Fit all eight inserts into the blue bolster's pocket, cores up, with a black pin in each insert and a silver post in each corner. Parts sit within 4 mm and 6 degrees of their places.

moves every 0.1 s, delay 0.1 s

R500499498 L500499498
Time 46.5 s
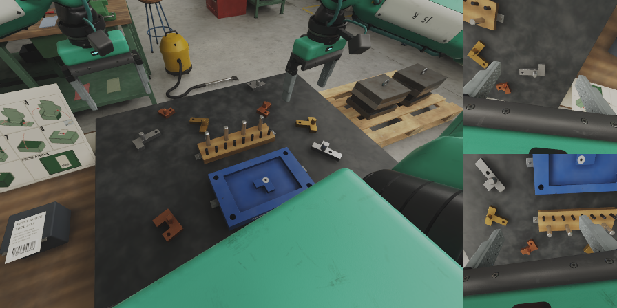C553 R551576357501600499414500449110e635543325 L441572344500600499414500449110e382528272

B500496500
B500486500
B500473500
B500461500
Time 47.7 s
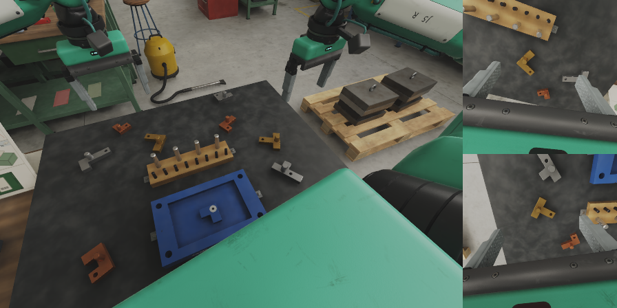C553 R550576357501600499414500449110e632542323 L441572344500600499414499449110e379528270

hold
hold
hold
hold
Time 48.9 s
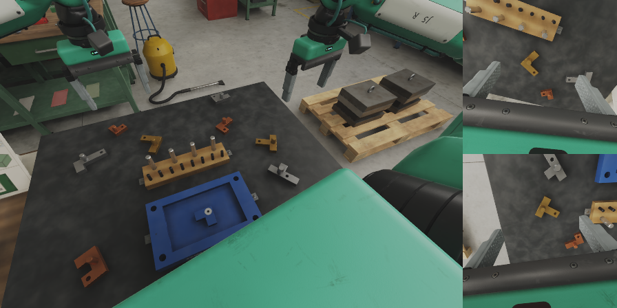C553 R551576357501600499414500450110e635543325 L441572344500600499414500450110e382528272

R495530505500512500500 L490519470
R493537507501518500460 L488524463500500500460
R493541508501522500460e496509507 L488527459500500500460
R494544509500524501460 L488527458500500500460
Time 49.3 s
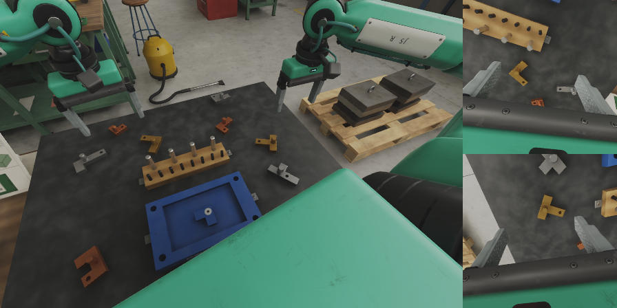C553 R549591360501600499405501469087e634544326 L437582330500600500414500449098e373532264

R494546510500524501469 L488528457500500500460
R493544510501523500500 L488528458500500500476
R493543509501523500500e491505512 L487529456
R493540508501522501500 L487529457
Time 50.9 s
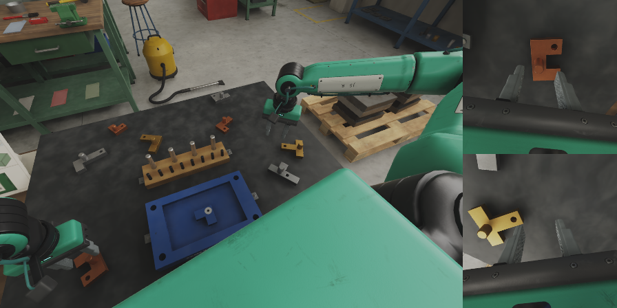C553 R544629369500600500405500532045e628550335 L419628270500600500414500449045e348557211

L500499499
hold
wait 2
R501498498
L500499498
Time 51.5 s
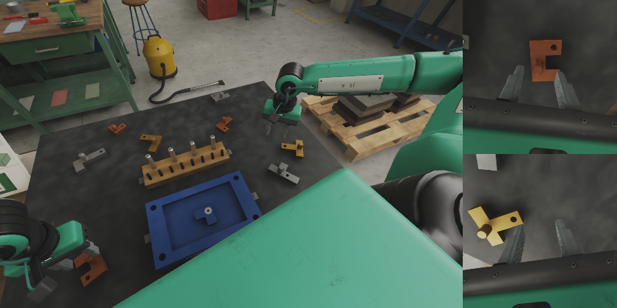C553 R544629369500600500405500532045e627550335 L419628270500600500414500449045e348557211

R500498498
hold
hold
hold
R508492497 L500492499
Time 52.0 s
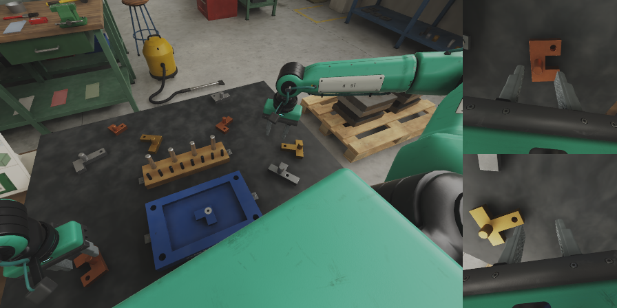C553 R544629368500600500405500532045e628550335 L419628270500600500414500449045e348557211

R517486494500501500500 L500486499
R529489489500502500500 L501490499
R538495486500503499500 L501498500
R539500487500503499500 L501507500
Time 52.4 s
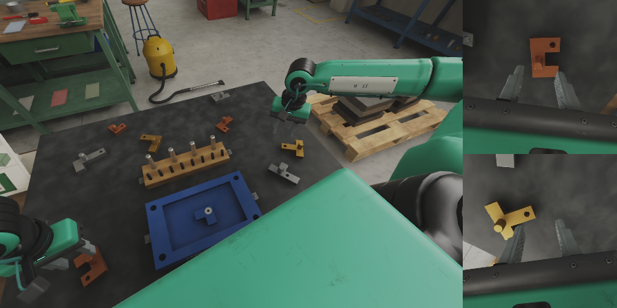C553 R551625366500600500406500533045e635553327 L419624270500600500414500449045e348556210

R533505489 L500512500
R522509492500501500500 L499509499500500499500
R512511495
R505507497500501499500
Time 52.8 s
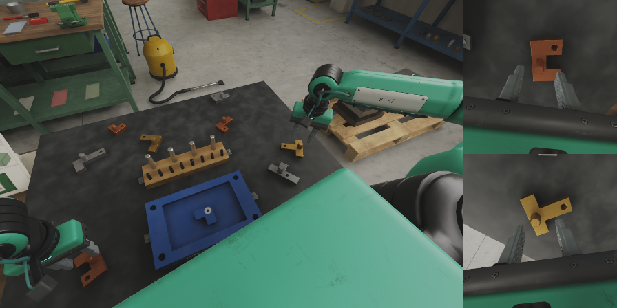C553 R565627362500600500407500536045e644559313 L419628270500600500414500449045e348558211

hold
hold
hold
R500504499
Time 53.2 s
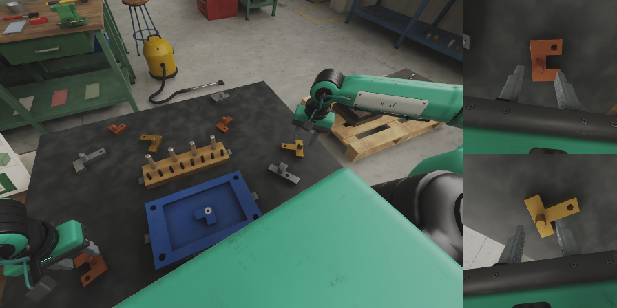C553 R566629361501600500407501537045e644559312 L419628270501600500414501449045e348558210

R500509500
R500512500
R499512499500500500482
R500509498
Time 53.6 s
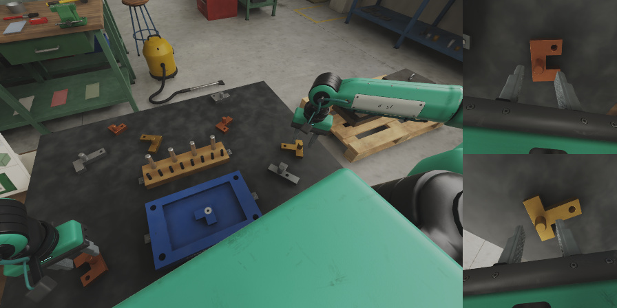C553 R566633361501600500407501537045e644559313 L419628270500600500414501449045e348558210

R500506499
R500504499
R500501499500500500473
hold
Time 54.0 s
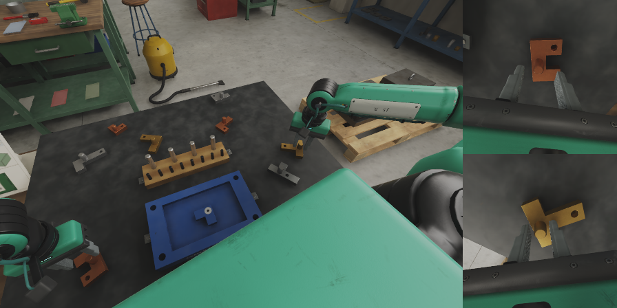C553 R566637361501600500407501537027e643559314 L419628270500600500414501449045e348558210

hold
hold
R500498499
R499490498
R496481497501498500500
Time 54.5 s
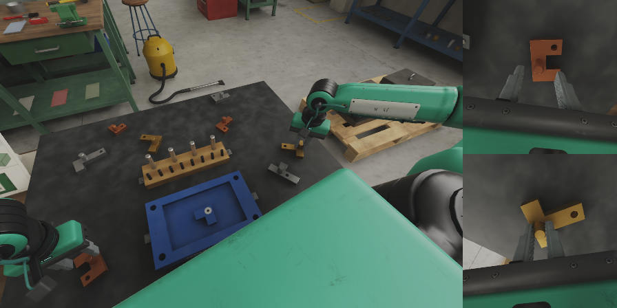C553 R566637361501600500407501537017e643558314 L419628270500600500414501449045e348558210

R484476491501494501500
R472474485500488501500
R462476480500479500500e483486527
R455481477500471500500e476483535
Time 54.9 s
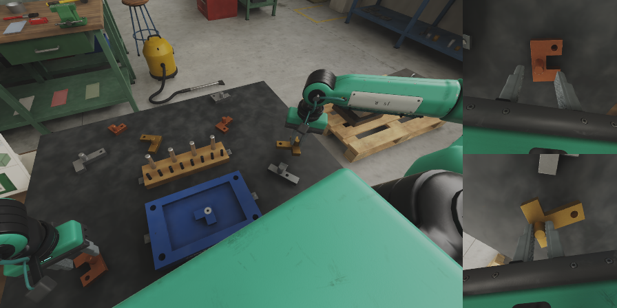C553 R558627357500600500403500524017e642558316 L419628270500600500414500449045e348558210

R452486475500468500500e470481539 L500500499
R453489474500468500500e466481540
R453490473500468500500
R452492472500468501500
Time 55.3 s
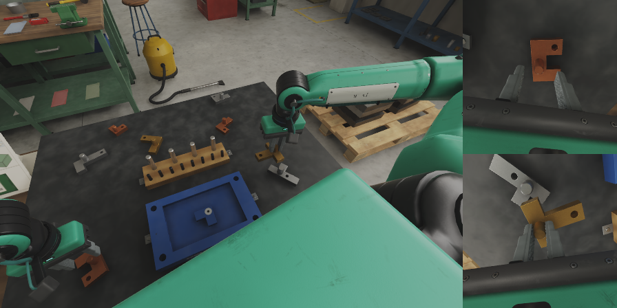C553 R537623346501600500403501475017e630550333 L419629270500600500414500449045e348558211

R453493471500468501500
R454494470500468500500e444482537
R454494469500467500500e439482534
R454495469500467501500e436486528
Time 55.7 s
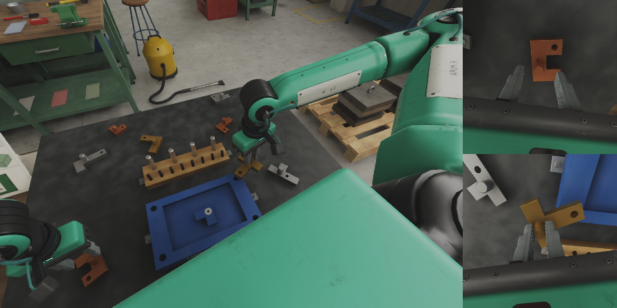C553 R517621334501600501427501432017e608543350 L419629270500600500414500449045e348558210

R455496468500468501500e435489524
R456496467499468500500e434491520
R457497467499468500500e432494514
R457498466500468501500e433496509
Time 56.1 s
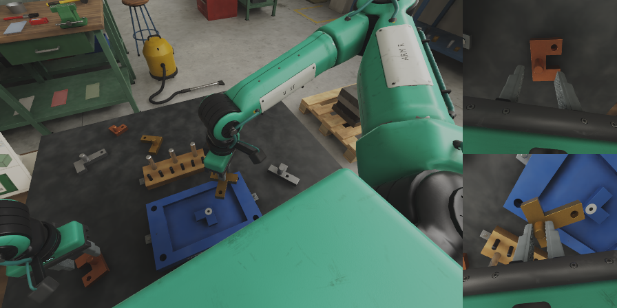C553 R497620320501600500469500405017e579537361 L419629270500600500414501449045e349558211

R459500467500470501500e435500504
R462502468500473500500e438502500
R468504473499480500500e447504496
R475507478499488501500e461506496
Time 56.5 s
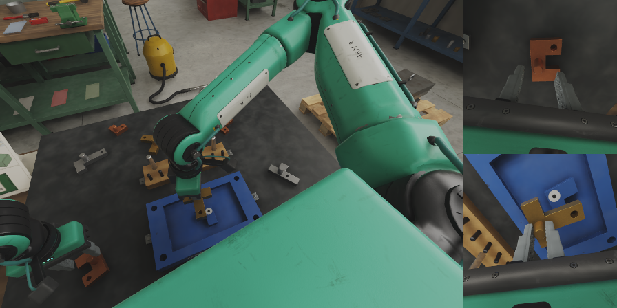C553 R480621306501600501512501401017e549536363 L419629270501600500414501449045e349558211

R485510487500495501500
R494511494
R499507499
hold
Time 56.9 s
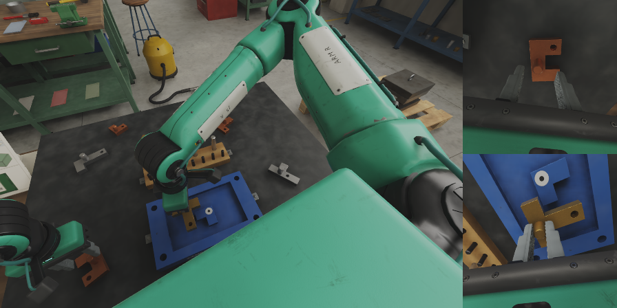C553 R474626301500600501519501402017e536539362 L419628270501600500414501449045e349558211

hold
hold
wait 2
R502498500
hold
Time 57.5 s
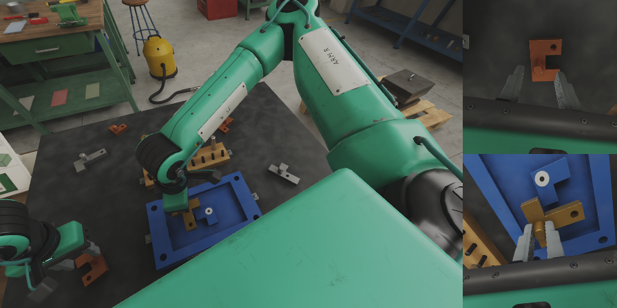C553 R474626302500600501519501402017e536540362 L419628270501600500414501449045e349558210

hold
R502498499
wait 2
R501499500
R502501500
R503502500
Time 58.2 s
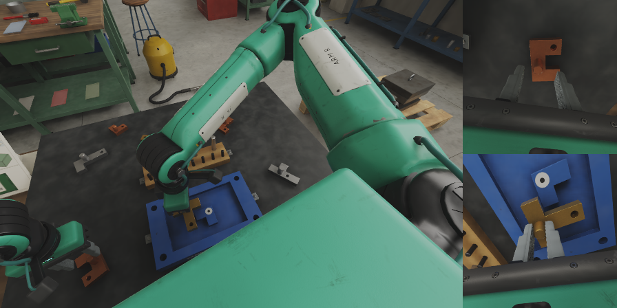C553 R474626302500600501519501402017e537540362 L419628270501600500414501449045e349558210

R502502500
R501502500
R501502500
R502501499
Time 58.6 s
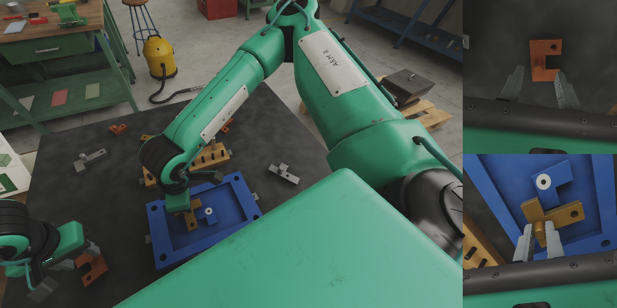C553 R474628302500600501519501402017e537541362 L419628270501600500414501449045e349558210

R502500499
R501501499
R501502499
R502502500
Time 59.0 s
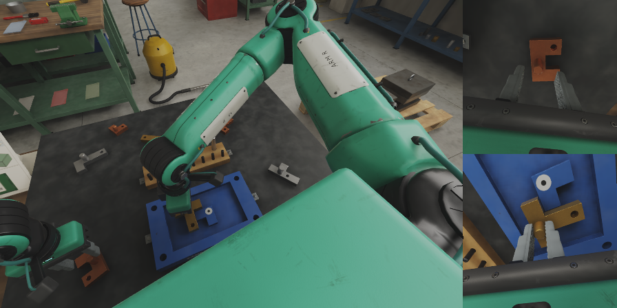C553 R474630302500600501519501402017e537542362 L419628270501600500414501449045e349558210

R502502500
R502502499
R502502499
R501501499
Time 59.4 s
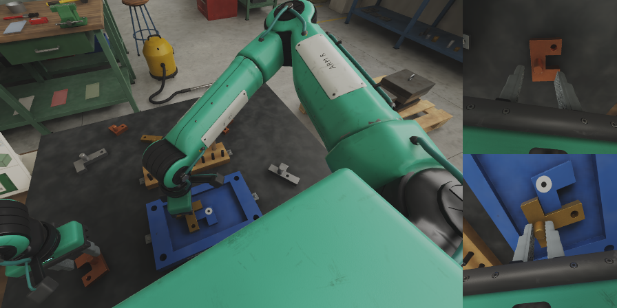C553 R475631302500600501519501402017e536543363 L419628270501600500414501449045e349558210

hold
hold
R502500499500500500510
R502500499500500500508
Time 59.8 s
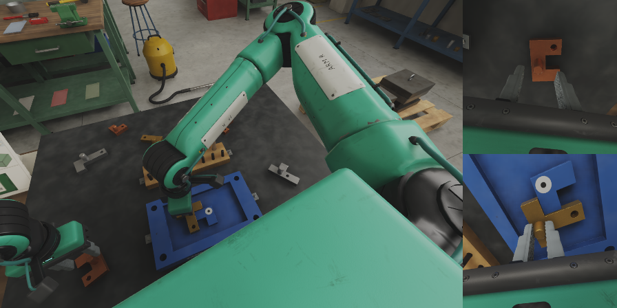C553 R475632302500600500519500402017e536544363 L419628270501600500414501449045e349558210

R501500500
hold
R501498500 L501500500
R501489499 L502505500
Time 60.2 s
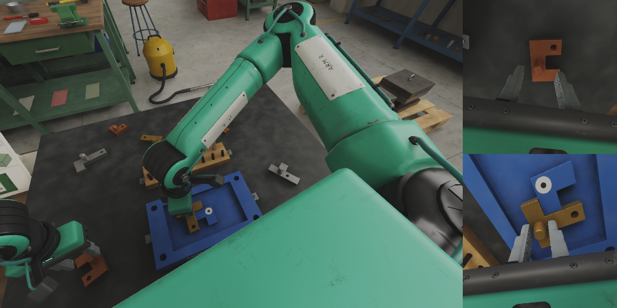C553 R475632302501600500519500402025e536544363 L419628270501600500414501449045e349558211

R502479500 L503511500
R503476507501501500500 L502514501
R504478516500504500520 L502514500500500500482
R505481530500510500500e530486502 L502511500
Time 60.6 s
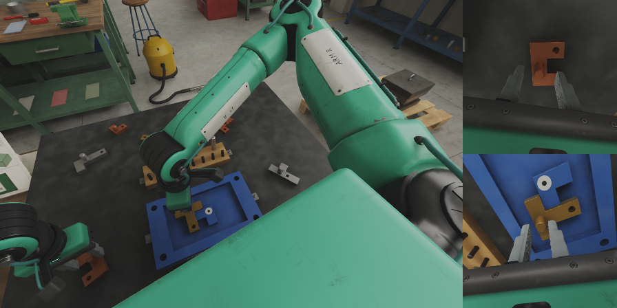C553 R475625303500600501518501402025e539540363 L420633270501600500414501449045e349560212

R507485541500516500500 L502507500
R509489548500521500500 L501504500
R509493550500525500500 L501501499500500501473
R508495550500527500500 L501500499
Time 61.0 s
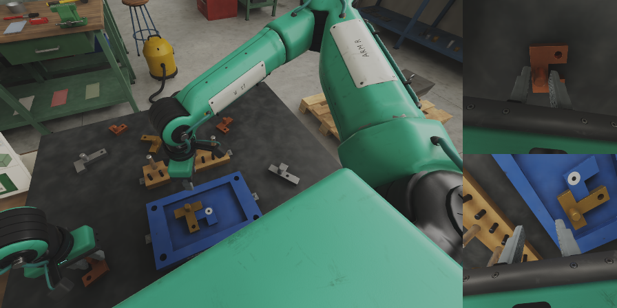C553 R477619320501600500495500400045e555536363 L420637270501600500414501449027e349562212

R508496550500527500500e529500499
R509497550501527500500e524499498
R509498551501527500500e520501498 L501498500
R508499550500527500500e516504499 L503492501500497500500
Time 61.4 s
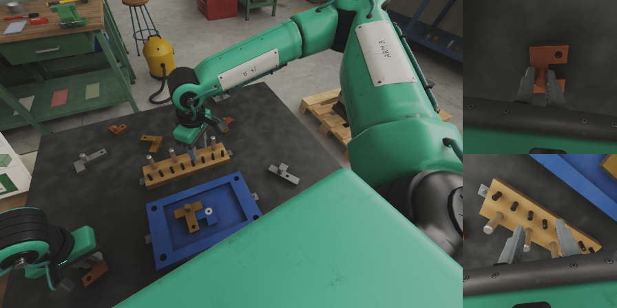C553 R481617343501600500455500411045e568536363 L420637270500600500414500449016e349563213

R508499550500527500500e512503499 L506484502500493500500
R509499550501526500500 L510481505500483500500e501492513
R509499550501526501500 L514482508500474500500e502493520
R508500549500527501500 L515485509500470500500
